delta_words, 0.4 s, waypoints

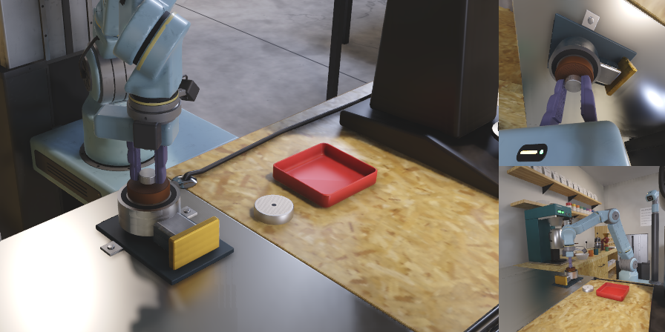R -110 579 959, 0 100 0, 98 0 -20, 23. Camera 1597, 1 51 86, 100 -3 0

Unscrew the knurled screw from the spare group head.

R left 2 away 8 ccw 50 close 10
